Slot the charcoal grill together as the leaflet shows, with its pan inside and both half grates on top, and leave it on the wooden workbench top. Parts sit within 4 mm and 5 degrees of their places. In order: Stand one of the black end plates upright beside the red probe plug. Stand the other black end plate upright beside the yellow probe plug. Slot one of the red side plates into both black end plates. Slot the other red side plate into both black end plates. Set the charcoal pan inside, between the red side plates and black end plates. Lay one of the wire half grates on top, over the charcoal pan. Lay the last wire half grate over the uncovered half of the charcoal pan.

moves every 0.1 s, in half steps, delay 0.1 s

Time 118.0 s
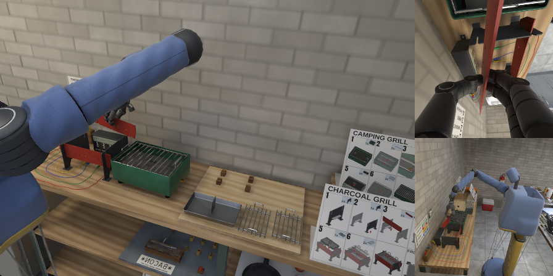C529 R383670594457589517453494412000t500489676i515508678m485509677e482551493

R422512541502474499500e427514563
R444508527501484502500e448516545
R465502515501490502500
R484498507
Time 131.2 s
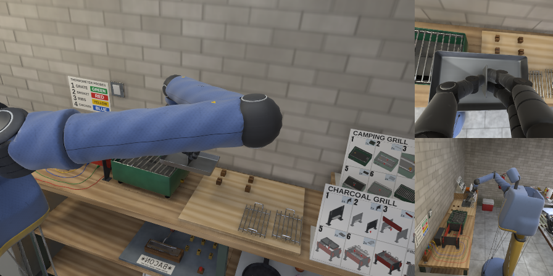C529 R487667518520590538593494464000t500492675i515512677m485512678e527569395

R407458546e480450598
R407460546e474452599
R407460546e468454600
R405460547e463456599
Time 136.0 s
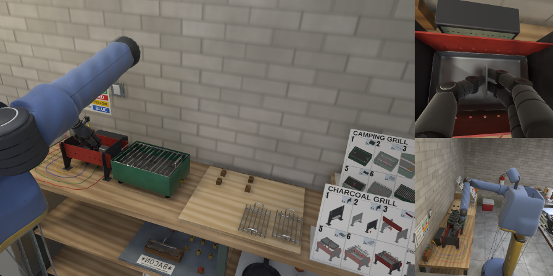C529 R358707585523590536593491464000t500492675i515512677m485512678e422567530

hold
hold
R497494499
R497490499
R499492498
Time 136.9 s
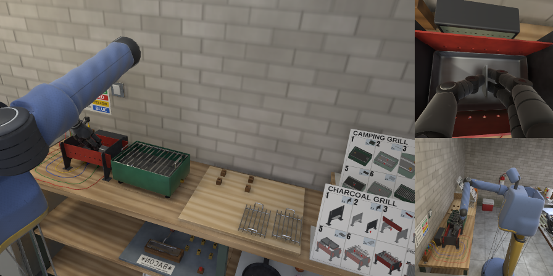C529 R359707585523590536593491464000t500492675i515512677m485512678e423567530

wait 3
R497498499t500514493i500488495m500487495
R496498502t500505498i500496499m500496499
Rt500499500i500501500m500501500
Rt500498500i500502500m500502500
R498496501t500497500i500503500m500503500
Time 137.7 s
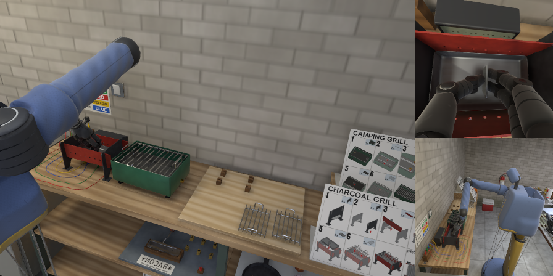C529 R358707585523590536593491464000t500491675i515513678m485513678e423567530

R498492501t500496500i500504500m500504500
R497478499t500489501i500508500m500507500
R498464496i500505500
R506448493t500492501
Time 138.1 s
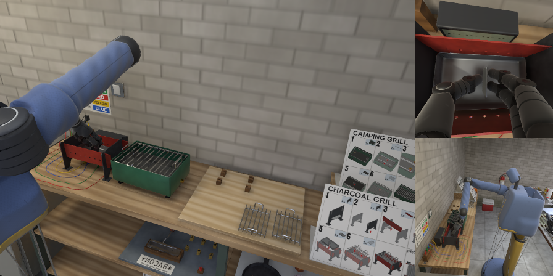C529 R358704585523590536593491464013t500483676i515519678m485519678e423566530

R515438489500504500500m500501500
R539434480497510503500
R567438464495518504500
R592446451495524509500e593460454
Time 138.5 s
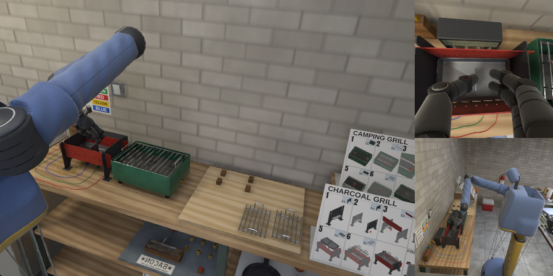C529 R365692582524591534591492459020t500478676i515521678m485521678e429557526

R607456440496530511500
R613466435494534511500
R612476431494536511500e604474434
R606484433494536511500e600474429
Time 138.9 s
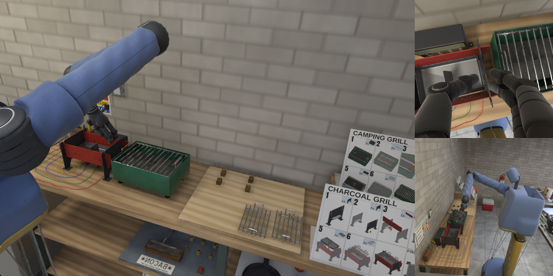C529 R388683569523594527580498440020t500478676i515521678m485521678e452550514

R602488433495536513500e604492423
R598494435497538512500
R596498436499538512500
R594502436499536513500
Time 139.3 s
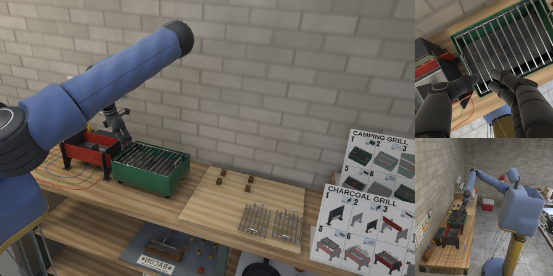C529 R411681554519596519560504420020t500478676i515521678m485521678e474546497

R594504435499536513500e600518401
R592506435501536513500e591520399
R590506436503536512500e589526390
R592510435505536511500e587532381
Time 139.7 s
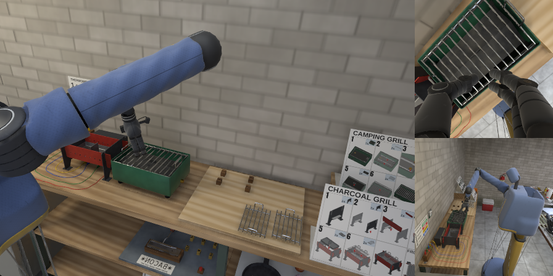C529 R432683540514598516535510407020t500478676i515521678m485521678e496550476

R593512433505536511500e583534371
R594512435505534511500e576538366
R595514434507534510500e568538358
R598516435507534510500
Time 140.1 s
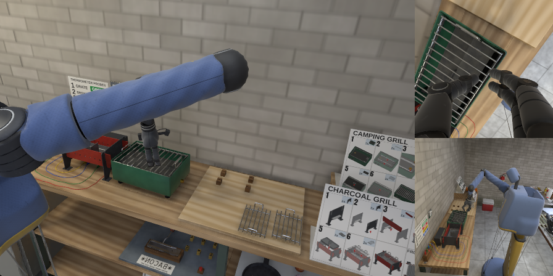C529 R453686526509598517508516402020t500478676i515521678m485521678e514556448

R599516437508532508500
R599518437508530508500e539548351
R600516438508528508500e528548352
R604516439507524506500e519548354
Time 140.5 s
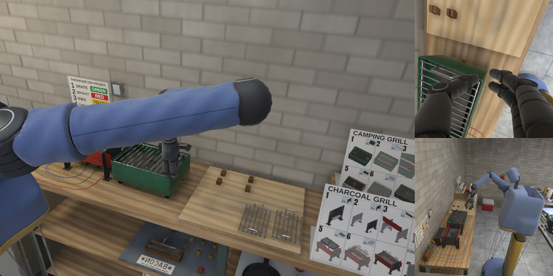C529 R475690512507598521483522404020t500478676i515521678m485521678e525566416

R611518435505518502500e509548358
R614518436504512500500e501546364
R615518438
R615518438
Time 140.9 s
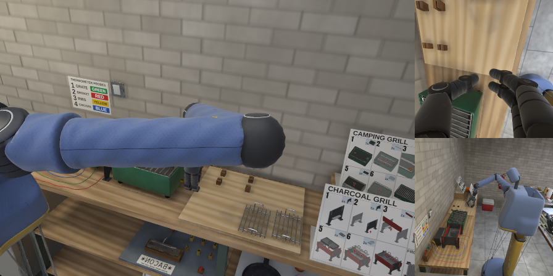C529 R501695498507597524471525407020t500478676i515521678m485521678e528575385

R615518438
R615518438e484532415
R611516435e482526420
R610514432
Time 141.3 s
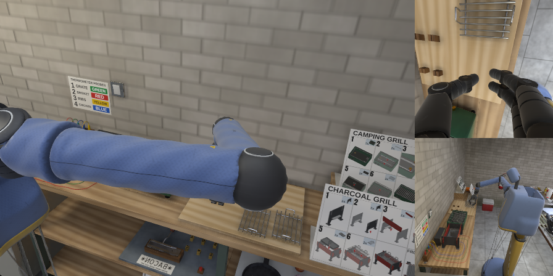C529 R527700484507597524471525407020t500478676i515521678m485521678e525584363

R608516428
R599514432
R584512443
R563510459
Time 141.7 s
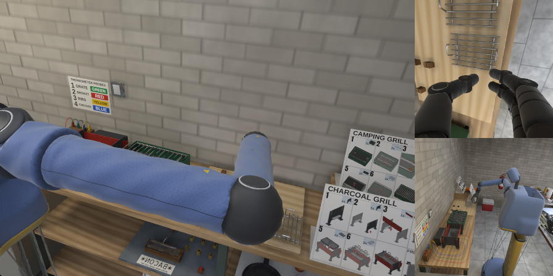C529 R550704469507597524471525407020t500478676i515521678m485521678e521590348

R540506476
R519500487
R506498493
R500498496
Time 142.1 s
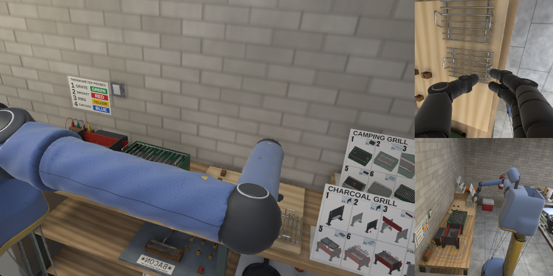C529 R558706464507597524471525407020t500478676i515521678m485521678e519592344

R499498498500500500500
hold
hold
hold
R495510502
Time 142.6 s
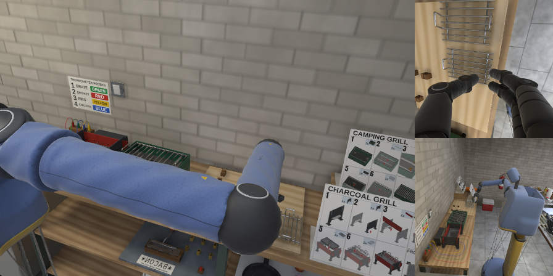C529 R559706463507597524471525407020t500478676i515521678m485521678e519592344

R493528503500502500500
R491548504500504500500
R488560503502506499500
R490556502
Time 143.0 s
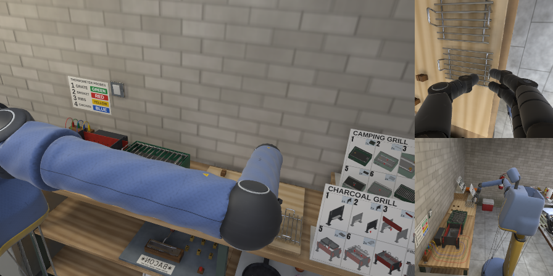C529 R558712464507597523470524408020t500478676i515521678m485521678e520592347

R493542499t500504500i500496500m500495500
R495530498t500505500i500495500
R497520499i500495500m500494500e501506513
R497510499500500500500t500505500i500495500m500494500e501506508
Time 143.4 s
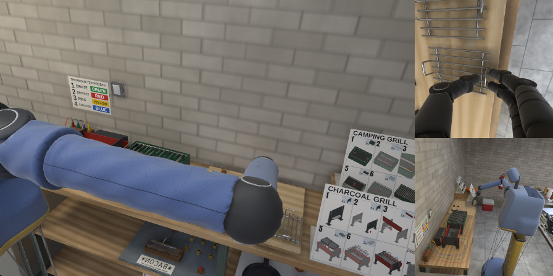C529 R557723465508597523468525408015t500481676i515518678m485518678e522592350

Rt500505500i500495500m500499500e501504506
Ri500495500
Rt500505500i500495500
Rt500505500i500500499
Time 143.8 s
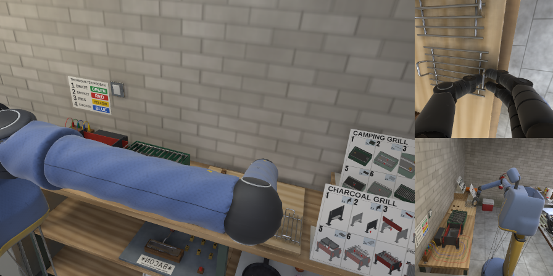C529 R557725465508597523468525408005t500486676i515513678m485515678e522593351

hold
Rt500505497i500493497m500494498
Rt500511493i500486495m500488495
Rt500516491i500482493m500484493
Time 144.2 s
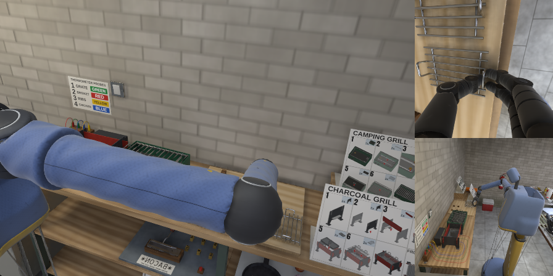C529 R557725465508597523468525408000t500490676i515512678m485514678e522593351

Rt500517491
Rt500516492i500486494m500488495
R497494497t500513494i500489496m500490497
hold
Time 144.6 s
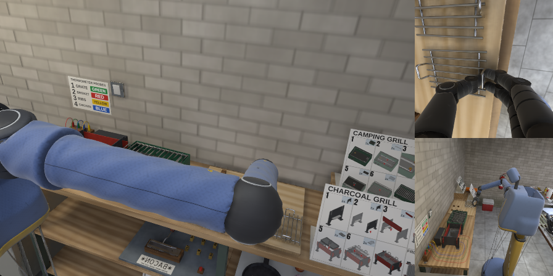C529 R557725464508597523468524408000t500490675i515509677m485512677e522593351

R497494499m500490496
hold
hold
R495478498
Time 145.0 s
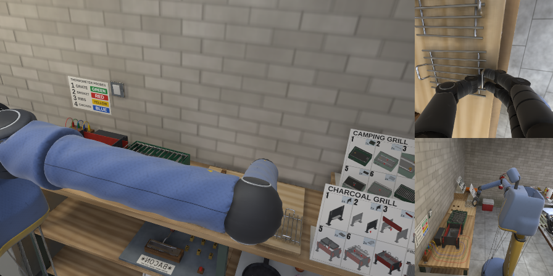C529 R557725464508597523468524408000t500490675i515509677m485512677e522593351

R491458500500500500500
R475440507
R458426519t500514493i500489495m500489495
R442420528t500517491i500488494m500487494
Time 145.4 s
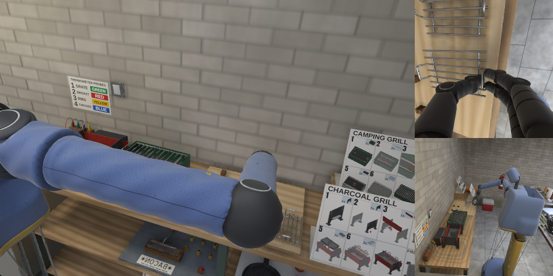C529 R554716465508597523468524408000t500490676i515509677m485512677e521593348

R431422533t500519490i500486493m500486494
R423428538i500485493m500485494
R419436538
R415442540
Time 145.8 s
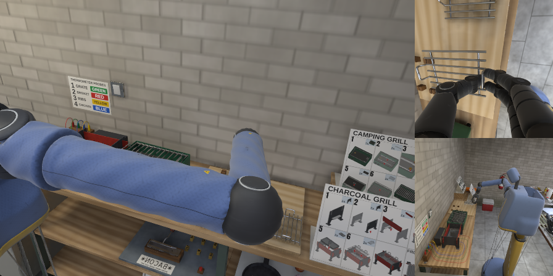C529 R539700473508597523468524408000t500490675i515508677m485512677e521591349

R412444543
R410448544
R409452542e511476545
R410454544
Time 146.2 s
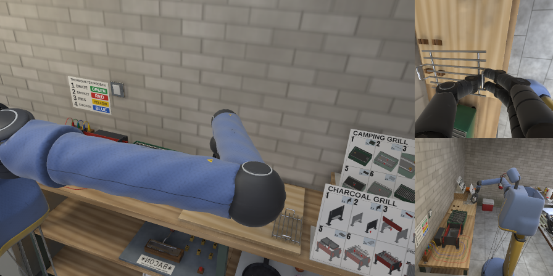C529 R521690482508597523468524408000t500490675i515508677m485512677e523588356

R408454545
R406460544
R408462545e510474568
R408464545e508470573
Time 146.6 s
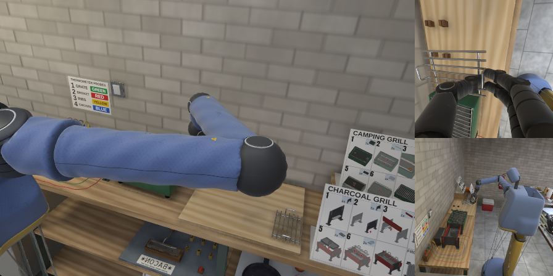C529 R501681492508597523468524408000t500490675i515508677m485512677e527582370

R407464546e506470578
R404468545e503468582
R404472545e500470585
R404474545e495470592
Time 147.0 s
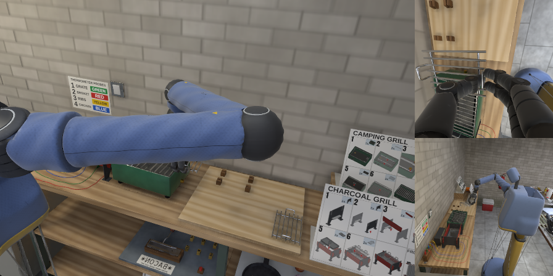C529 R481675503508597523468524408000t500490675i515508677m485512677e528574390

R403478547e488452597
R402480546e481444600
R404482545e476454600
R401488544e475470601
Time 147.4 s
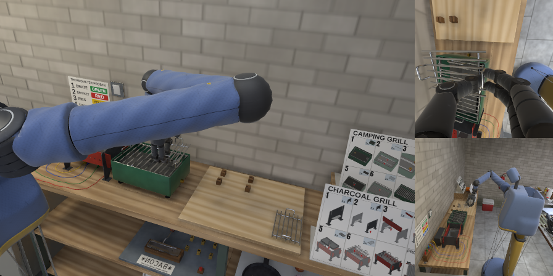C529 R461671513508597522468524408000t500490675i515508677m485512677e525563415

R401492544e471478603
R402492546e464480606
R401496544e460484603
R400500542e454488603
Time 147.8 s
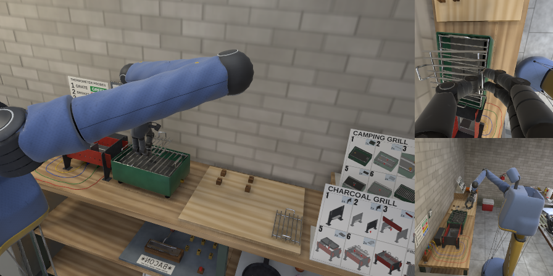C529 R439670523507597522468524408000t500490675i515508677m485512677e516555441

R400502542e449492601
R401502544e443496599
R401504544e440498597
R402506541e436498592
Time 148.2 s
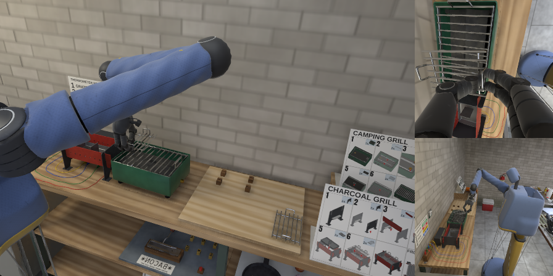C529 R418671533508597522468523408000t500490675i515508677m485512677e503552467

R402508541
R401508544e426502585
R401508544e411474581
R403510543e406470574
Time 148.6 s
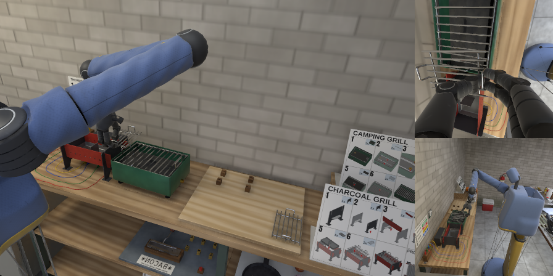C529 R397674543507597522468523408000t500490675i515508677m485512677e486551488

R403510543e414492568
R402512541
R403512543
R405514542
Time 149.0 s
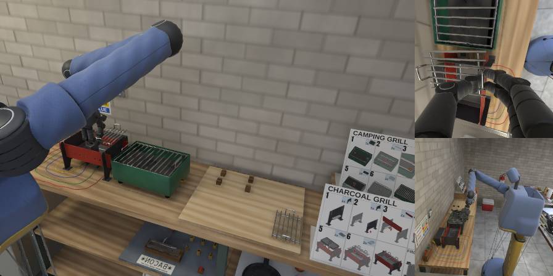C529 R376677553508597522468523408000t500491675i515508677m485512677e465548505

R402512541504500500500e415518555
R399512538t500519490i500486494m500484493e409516551
R401512537e411518546
R408512534e421522539
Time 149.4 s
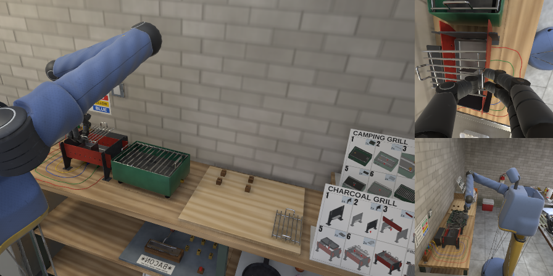C529 R355681562508597522468524408000t500491675i515508677m485512677e445551518

R422510530e429518532
R444508521
R465504511
R484500503
